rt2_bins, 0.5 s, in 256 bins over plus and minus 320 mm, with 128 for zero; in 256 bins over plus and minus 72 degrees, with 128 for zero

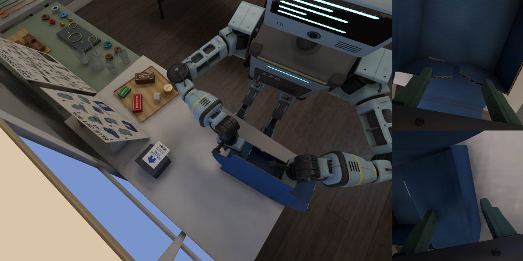R 489 -46 79, 1 30 -95, -3 -95 -30, 66. L 495 186 84, 1 -1 -100, -100 3 -1, 75. Base. Camera 789 -59 915, -34 -21 -92, -50 87 -1

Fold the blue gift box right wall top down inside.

0 128 124 116 101 117 128 103 128 128 128 128 128 128 81 128 128 128
